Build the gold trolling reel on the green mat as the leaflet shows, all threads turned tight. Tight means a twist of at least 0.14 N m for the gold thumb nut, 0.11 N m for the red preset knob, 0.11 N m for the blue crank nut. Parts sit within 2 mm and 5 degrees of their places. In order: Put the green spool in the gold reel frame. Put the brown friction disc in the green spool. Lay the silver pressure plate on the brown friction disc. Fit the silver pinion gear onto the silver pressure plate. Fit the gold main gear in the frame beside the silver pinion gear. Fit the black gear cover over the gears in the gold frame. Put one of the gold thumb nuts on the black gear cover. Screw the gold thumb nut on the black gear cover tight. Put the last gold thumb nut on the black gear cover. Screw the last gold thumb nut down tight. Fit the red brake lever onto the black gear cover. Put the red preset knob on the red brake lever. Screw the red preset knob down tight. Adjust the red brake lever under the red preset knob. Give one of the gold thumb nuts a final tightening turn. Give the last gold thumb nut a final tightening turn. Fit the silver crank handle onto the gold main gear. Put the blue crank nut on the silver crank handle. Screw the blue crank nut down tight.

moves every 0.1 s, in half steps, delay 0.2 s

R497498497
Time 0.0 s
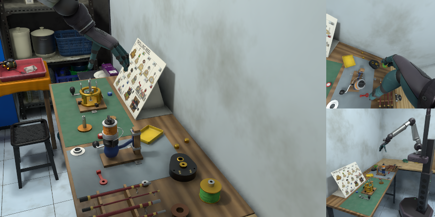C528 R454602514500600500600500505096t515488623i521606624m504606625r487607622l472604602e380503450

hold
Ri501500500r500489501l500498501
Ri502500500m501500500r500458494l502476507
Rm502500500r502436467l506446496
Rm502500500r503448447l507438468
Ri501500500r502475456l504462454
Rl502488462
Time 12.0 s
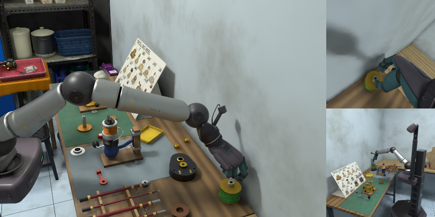C528 R558672464517597519575500434032t515524624i524570626m506570625r490540566l479539560e440602469

hold
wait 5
R497516501
R497534501
R497546501
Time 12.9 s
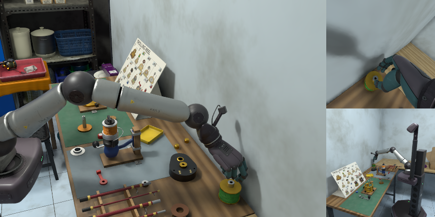C528 R558673464518597519575499433032t515524624i524570626m506570625r490540566l479539560e440602469

R498544499502500501500t500505500i500494500m500495500
R496536499
R496526499t500505500i500494500m500495500e508512494
R496514499t500504500i500494500m500495500e506508494
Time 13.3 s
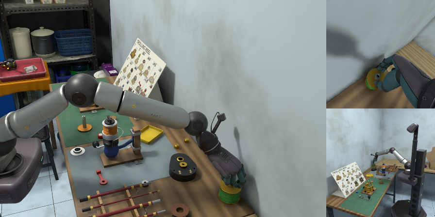C528 R558681464517597520575500434024t515527624i524566626m506567625r490540566l479539560e442605469

Rt500504500i500494500m500495500
Rt500504500i500494499
Rt500499500i499499499m500496500
Ri499500499m500496500
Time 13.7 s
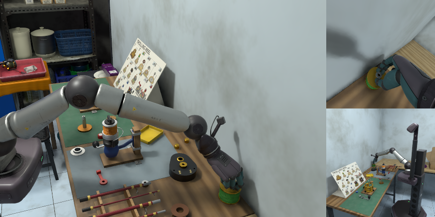C528 R558682464517597519575500434016t515530625i524561626m506562625r490540566l479539560e442605469

Rm500496501
Rt501505499i500497499m500501500
Rt501512497i499494499m500499499r500500498l500500498
Rt502518495i499492498m500496497r500500497l501500497
R497502501t502518494i498491497m500493497
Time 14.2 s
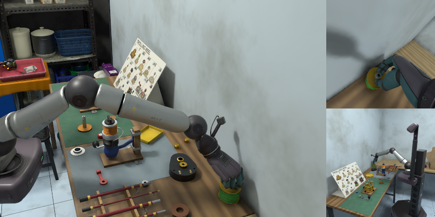C528 R558682464517597519575500433016t515530624i524561625m506559625r490540566l479539560e442605469

Rr500500497l501501497
R497500501r500500497
R497484501l500500498
R497466501t501517495i499491497r500500497l500500498
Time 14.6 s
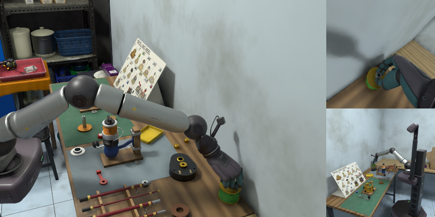C528 R558682464517597519575500433014t515531624i524561625m506560624r490540562l479540556e442605469

R500442500t501511497i499493498m499495498l500500498
R498426499t502512497i499492498m499494498r500501497l500501498
R498430499t502514496i498491497m499493497l500501498
R498444499t502516495m500493497r500501498l500501498
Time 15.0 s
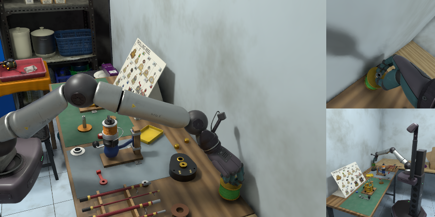C528 R558675464517597520575500434014t514532624i524561626m506559625r490540559l479540553e440603468

R498466499r500501498
Rl500501499
Rr500501499
hold
